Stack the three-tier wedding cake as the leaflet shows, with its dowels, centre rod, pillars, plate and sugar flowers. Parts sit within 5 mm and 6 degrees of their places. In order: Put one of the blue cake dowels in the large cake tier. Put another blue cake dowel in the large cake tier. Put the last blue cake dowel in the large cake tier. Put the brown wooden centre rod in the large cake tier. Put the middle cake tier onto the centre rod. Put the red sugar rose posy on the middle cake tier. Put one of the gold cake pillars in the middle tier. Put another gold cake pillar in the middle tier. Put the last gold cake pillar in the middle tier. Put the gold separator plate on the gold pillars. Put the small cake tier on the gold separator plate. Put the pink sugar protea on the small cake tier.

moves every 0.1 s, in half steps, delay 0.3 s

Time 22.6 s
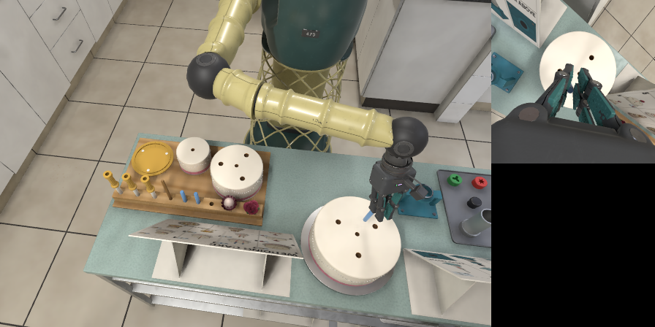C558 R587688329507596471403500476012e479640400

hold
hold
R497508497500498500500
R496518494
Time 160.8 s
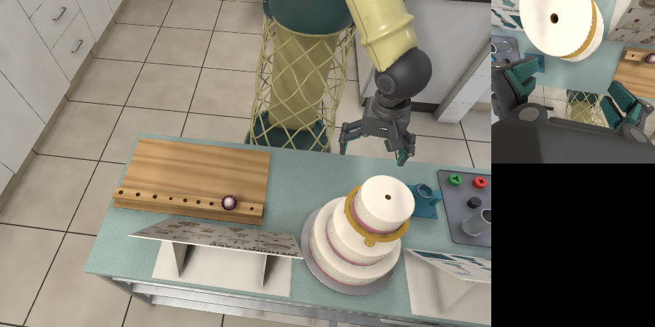C558 R570652350511599498405511530112e508520425

R414562516491494501500
R417562511493496502500
R418562507492496503500
R415562504492496503500
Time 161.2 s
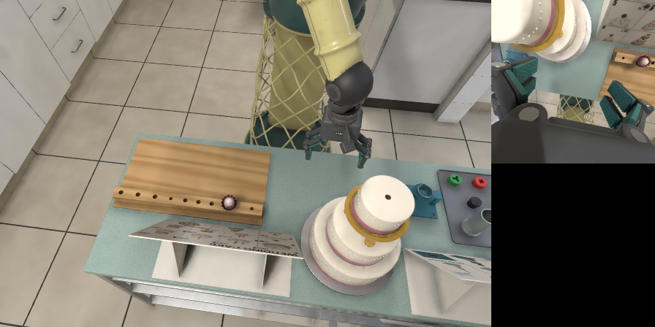C558 R553665355511599492404512526112e500520425

R416560500492496503500
R413562497492496505500
R415560493490496505500
R417560494491496507500
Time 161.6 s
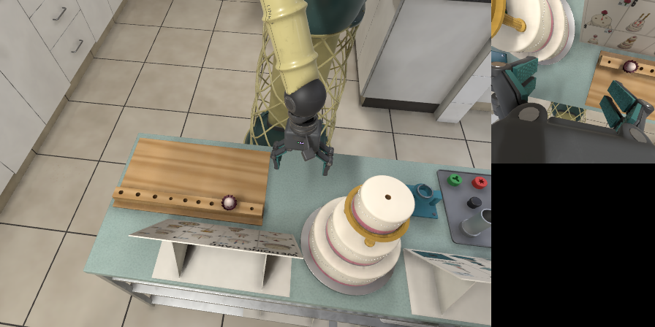C558 R535679357510599487403513522112e493524423

R417560494491496507500
R415560493491496507500
R412560494490498509500
R415562493492498510500
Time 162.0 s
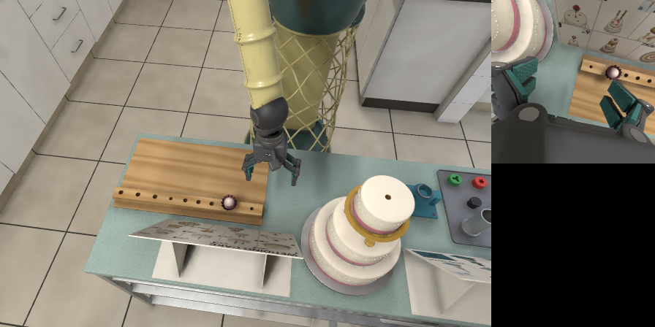C558 R516693355508598481402511518112e489531419

R421564493492496510500
R429566494491496512500
R450566496491498512500
R477558498495498509500
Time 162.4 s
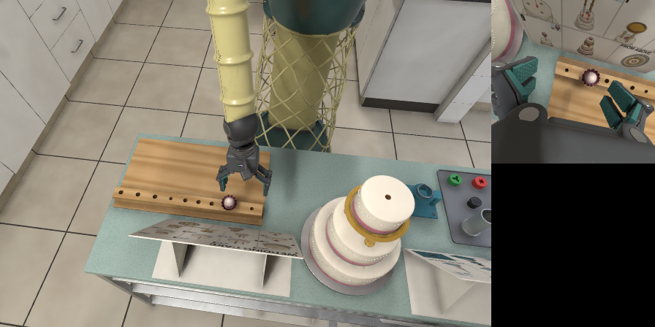C558 R499704354504597476401507515112e488540414

R494534500
R500510500499500504500
hold
hold
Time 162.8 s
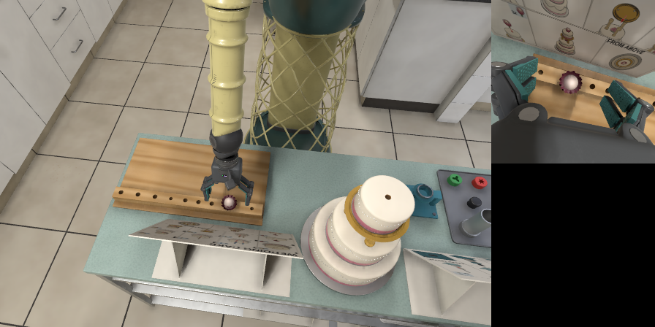C558 R486720353498596471401501512112e496551407

hold
R501500498
hold
R500500500
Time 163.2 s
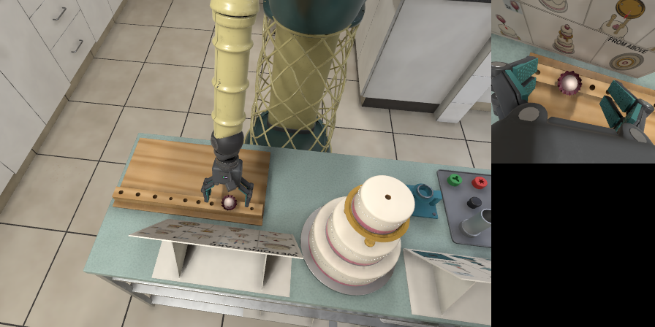C558 R486722353496595470401500512112e499553407

hold
R501500498
hold
hold
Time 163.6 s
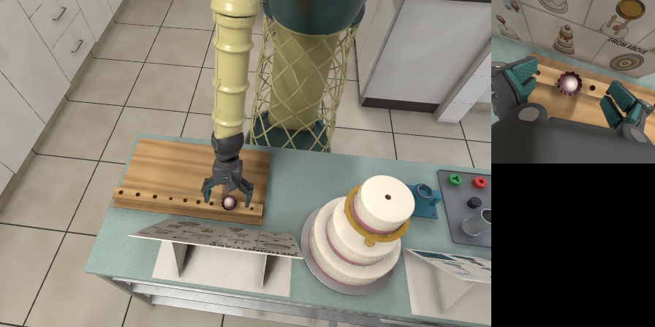C558 R486722353496595470401500512112e499553407

R502520501500500500460e514518492
R502538501500500500460
R500542500500500500460
R498534499500500500473
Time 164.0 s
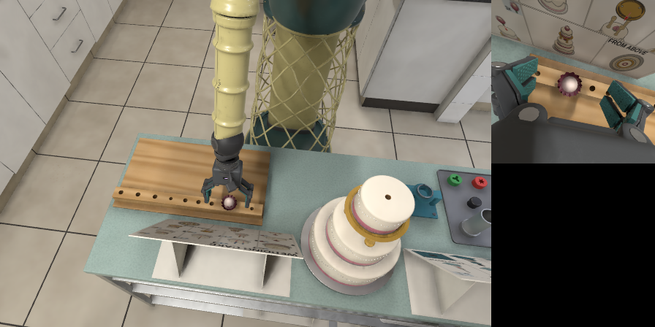C558 R486722353496595470401500512112e499553406

R500518500
hold
hold
R502500501
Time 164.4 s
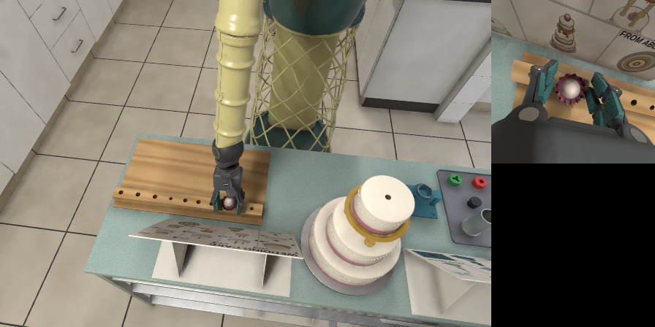C558 R486731353496595470401500512060e501561404

hold
hold
R501498503
R500498504
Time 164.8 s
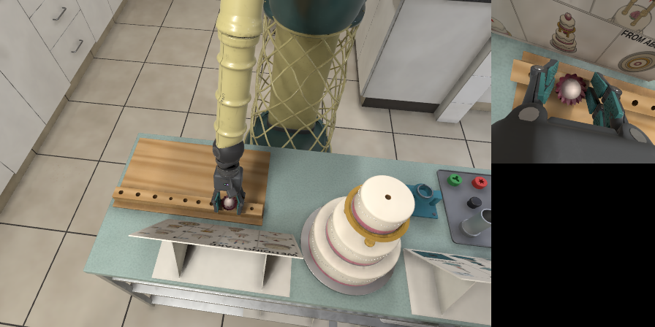C558 R486731353496595470401500512060e502561403

hold
R500500500
hold
hold
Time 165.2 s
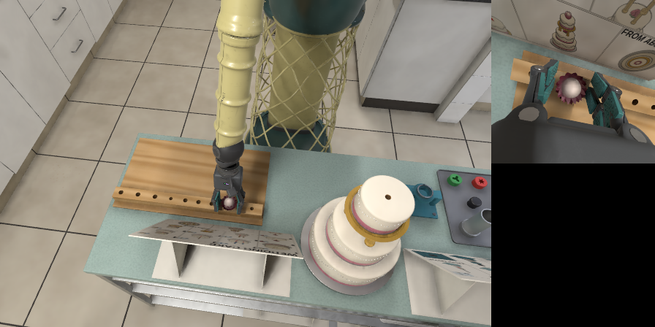C558 R486730353496595470401500512060e502561404

R500500500500500500482
hold
hold
hold
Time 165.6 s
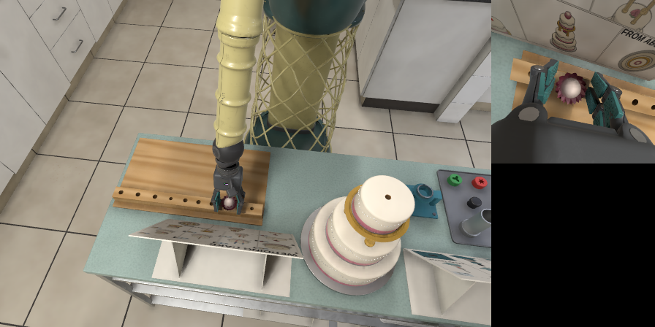C558 R486731353496595470401500512060e502561404

hold
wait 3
R502474501
R504446501
R516426498
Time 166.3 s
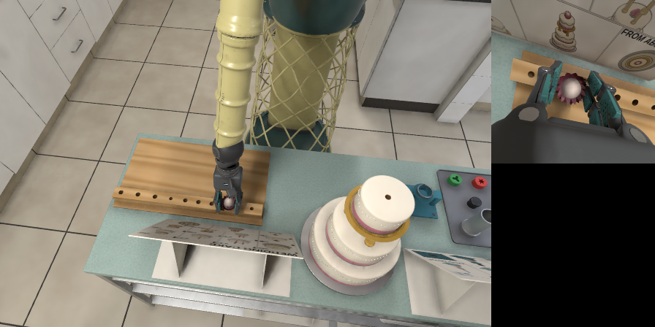C558 R486731353496595470401500512047e502561403

R533420498500500500500
R554420493
R572426491
R579426490
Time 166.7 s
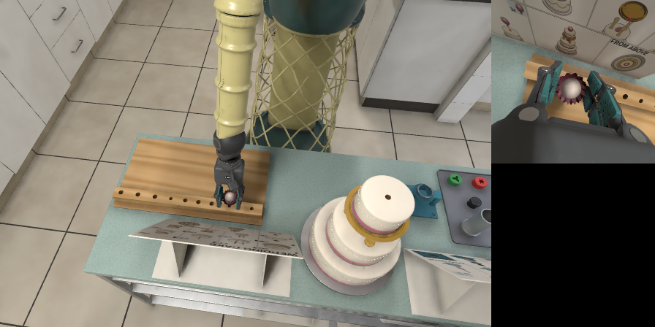C558 R488719353496595470401500512047e501552407

R576428491
R578428491
R578426491
R578428491
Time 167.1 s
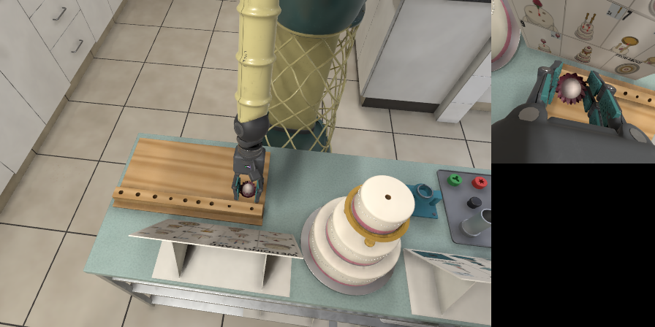C558 R503702351496595470401499512047e509538413

R579426490e515452534
R577426489
R575428490
R575430488
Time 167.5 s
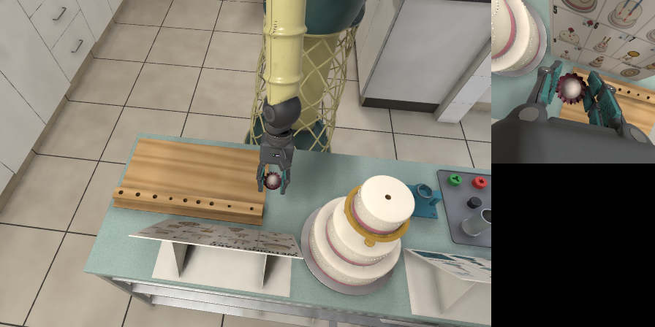C558 R520686349496595470401499512047e516526421

R577428483
R576428480
R575428477
R575428471e504482517
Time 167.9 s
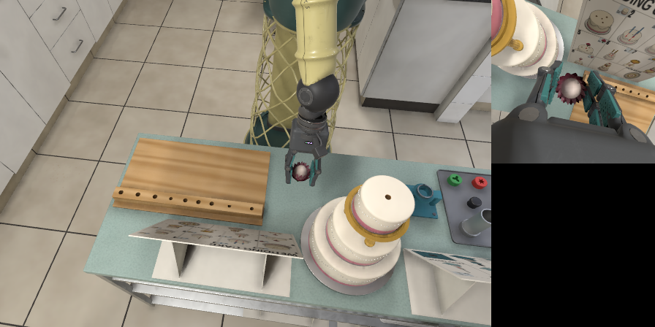C558 R537670347496595470401499512047e521517428

R572430468
R570430463
R571430461
R570432456
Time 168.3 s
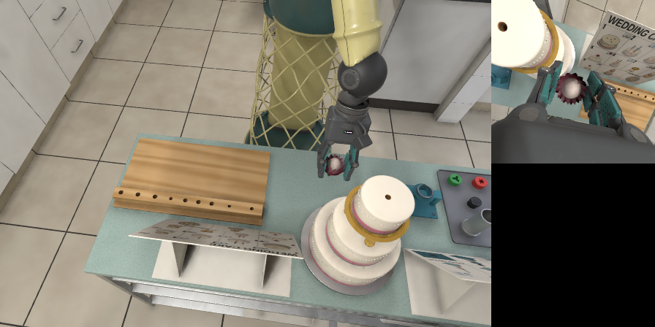C558 R554655342496595470401499512047e524512433

R570436452
R571460450
R567490449e515544465
R546528464e499550459
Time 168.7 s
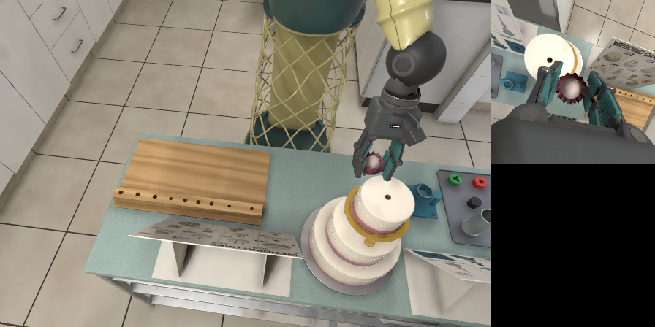C558 R567641334496595470401499512047e527511434

R517552483e501540468
R503540497
R501512503498498499500
hold
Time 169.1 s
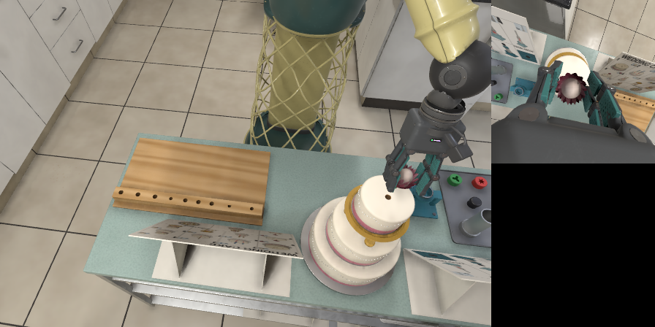C558 R581640324496596471401499512047e530520428

hold
R498510499502500501500
R496518499
R498518499502500501500e492514488
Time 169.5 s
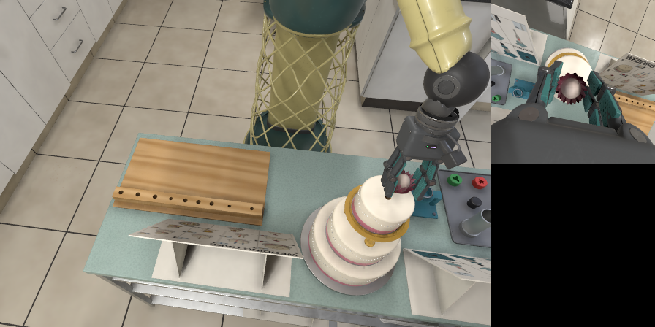C558 R581643324496595470401500511047e531522426

R500516500e486514486
R499522502e483516483
R497526501
R498526499
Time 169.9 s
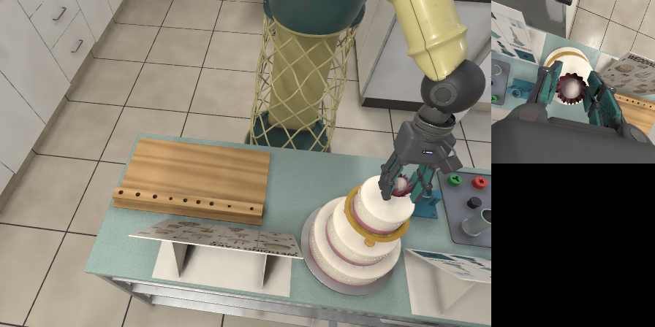C558 R581647323496596471401499511047e530524425

R502520501
R502510501
hold
hold
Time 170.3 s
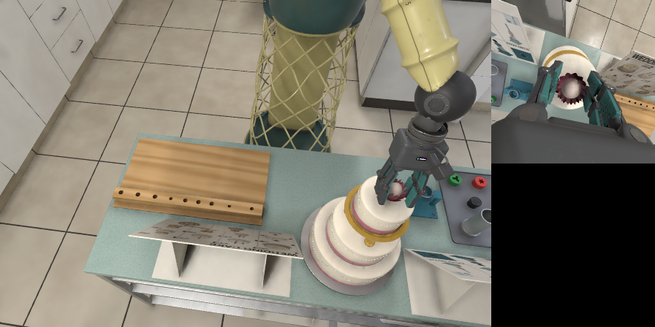C558 R580652323496596471401499511047e528527422

hold
hold
R499500502500500500514
hold
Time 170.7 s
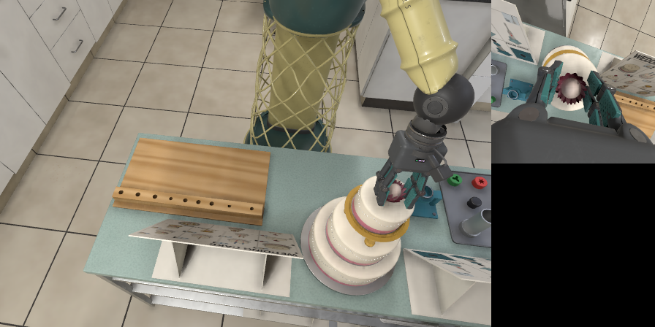C558 R581653323496596471401499511047e529528421

hold
hold
hold
hold
R502474501500500500540
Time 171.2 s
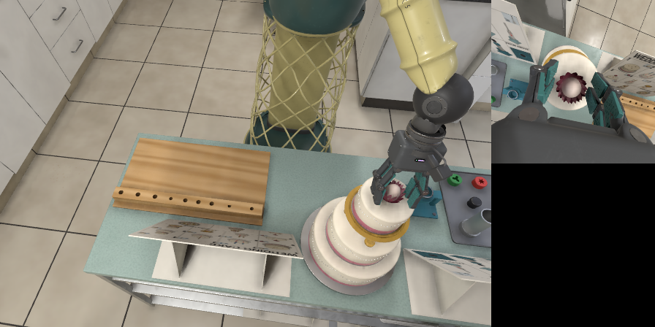C558 R580653323496596471401499511061e529528421

R501448503500500500540
R502430518500500500540
R505426538501500498538
R511436566e490438550
R514454591e499434559
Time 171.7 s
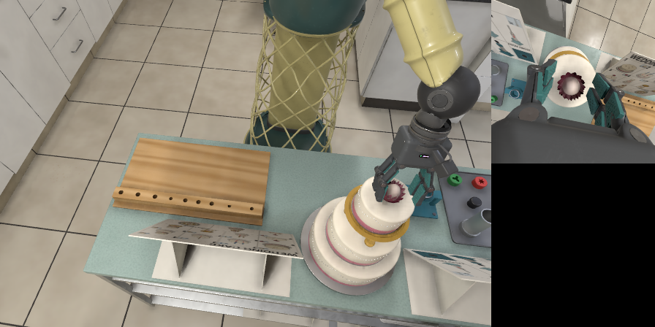C558 R581648323496596471401499511074e528525423

R514464602e505434566
R513466599e505438564
R512472582e503452553
R508480557e501470537
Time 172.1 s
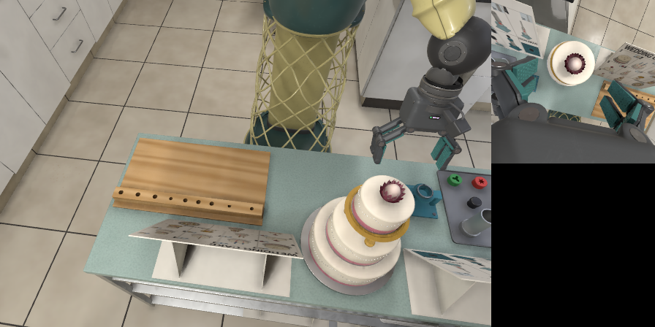C558 R582634337497596471401500511112e527511434

R504492529
hold
R500502500502500501500
hold
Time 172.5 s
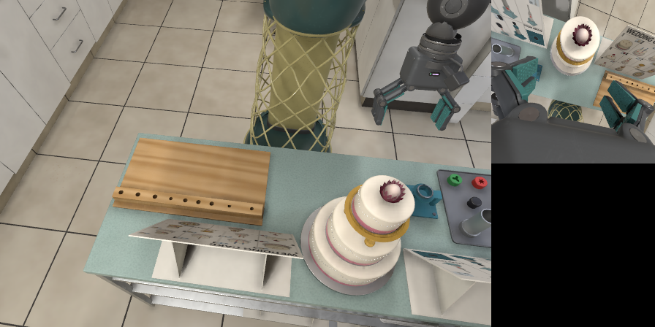C558 R585628354496595470401500511112e528500447

hold
hold
hold
hold
